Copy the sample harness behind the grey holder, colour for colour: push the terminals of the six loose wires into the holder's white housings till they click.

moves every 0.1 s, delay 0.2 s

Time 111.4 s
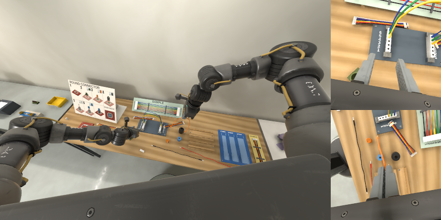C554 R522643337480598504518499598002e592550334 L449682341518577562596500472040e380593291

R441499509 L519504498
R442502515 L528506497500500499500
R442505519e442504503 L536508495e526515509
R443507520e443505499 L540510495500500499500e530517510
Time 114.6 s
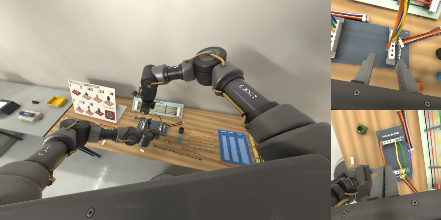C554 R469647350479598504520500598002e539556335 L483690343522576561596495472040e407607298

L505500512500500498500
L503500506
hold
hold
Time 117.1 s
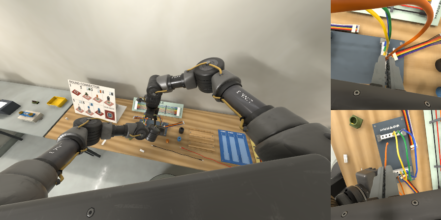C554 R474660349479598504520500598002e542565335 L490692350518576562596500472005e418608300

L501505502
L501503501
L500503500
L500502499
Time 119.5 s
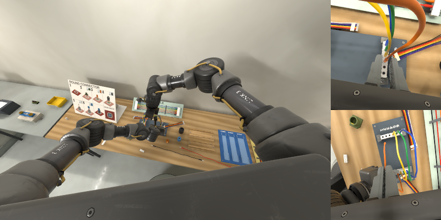C554 R474660349479598504520500598002e542565335 L490694351517577562596501472015e419609300

L500500500500500500485
hold
hold
hold
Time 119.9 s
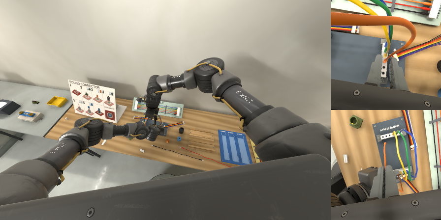C554 R474660349479598504520500598002e542565335 L490693351517577562596501472015e419609300

hold
hold
L500504500
L500508499
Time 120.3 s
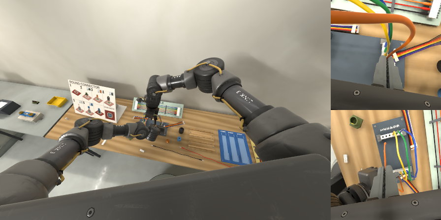C554 R474660349479598504520500598002e542565335 L490693351517577562596501472002e419609300

L499511498
L499514497
L499515498
hold
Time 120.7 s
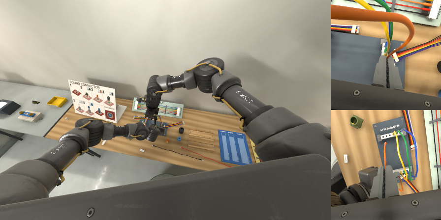C553 R474660349479598505520500598002e542565336 L490694352518575563596501472002e419609300

L499507500
L499503500
hold
hold
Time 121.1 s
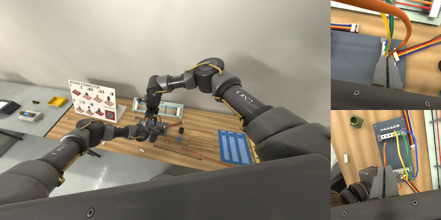C554 R474660349479598505520500598002e542565336 L490695351518575563596501472002e419610300

L500503500
hold
hold
L500500500500500500500
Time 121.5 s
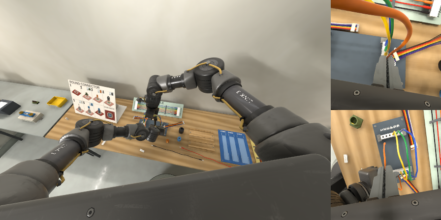C554 R474660349479598504520500598002e542565335 L490695351518576562596501472002e419610300

hold
L500501500
hold
hold
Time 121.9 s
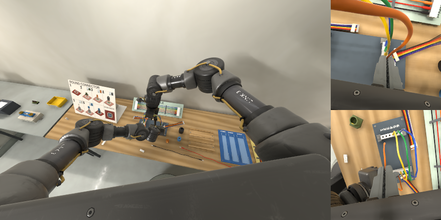C554 R474660349479598504520500598002e542565335 L490695351518576563596501472002e419609299

L500500500
hold
hold
hold
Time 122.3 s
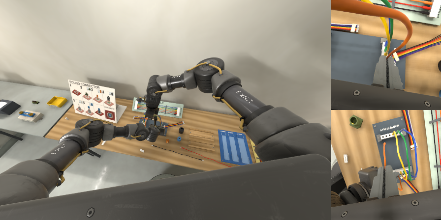C554 R474660349479598504520500598002e542565335 L490695351517576563596501472002e419610299

L500500500
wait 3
L500500500500500500518
hold
hold
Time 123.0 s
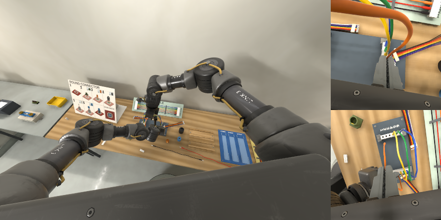C554 R474660349479598504520500598002e542565335 L490695351517576562596501472002e419609299

hold
hold
L499499494
L496497487499500501500
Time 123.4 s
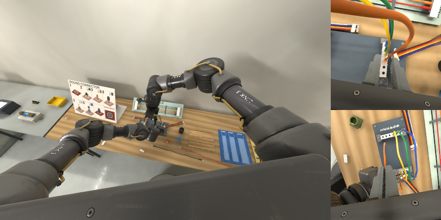C554 R474660349479598504520500598002e542565335 L490695351517576562596501472020e419609299

L487494480500500502500
L476489477501500504513
L463491482501500506500e469490498
L453495493501500507500e469486500
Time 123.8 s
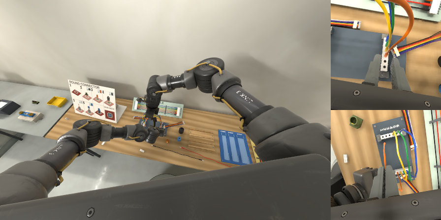C554 R474660349479598504520500598002e541565335 L487693346516577562596502472020e412609298

L449501504501500508500e471485500
L448503510501500508500e473486499
L459503511501500506500e480489499
L471501512
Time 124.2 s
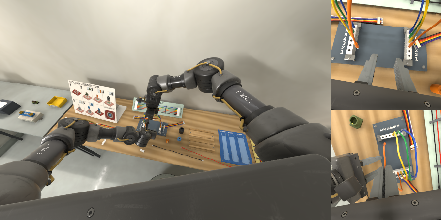C554 R474660349479598504520500598002e542565335 L470691344509577563595512472033e401604298

L486501508
L495500505500500501500
L500500501
hold
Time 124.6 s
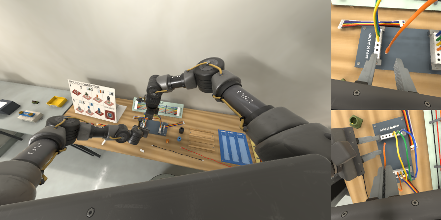C554 R474660349480598504520500598002e542565335 L460692348506577564595516472033e398601298

hold
L502500503501500499489
L503500506501499498500
L505500508501499498500
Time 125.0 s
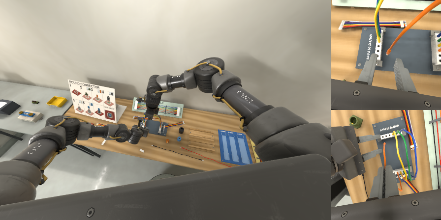C554 R474660349479598504520500598002e542565335 L459692348505577564595517472033e397601298

L505500508501500498500
L504500505
L501499502500500499500
hold
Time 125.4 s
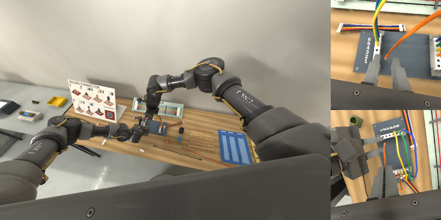C554 R474660349479598504520500598002e542565335 L461692351507575565595514473022e399602298

L499500500500500500478
hold
hold
hold
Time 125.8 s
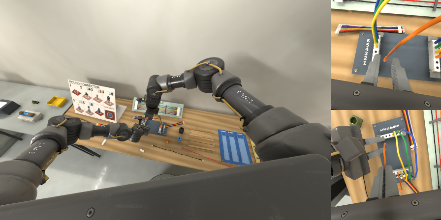C554 R474660349479598504520500598002e542565335 L461692351508575565595514473021e399602298

hold
hold
R500500500
R498503504 L498500503499500498500
R496507508 L495500506499500496500
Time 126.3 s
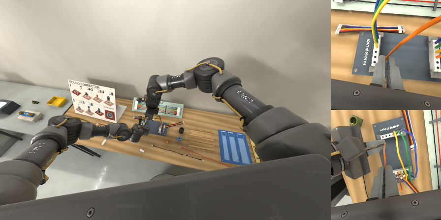C554 R474660349479598504520500598002e542565335 L461692351508575565595514473005e399602298

R493512513 L491500510498500494500
R491515517 L488501512498500492500e489493498
R491513516 L488501512498500492500
R494510513 L491500509498501494500
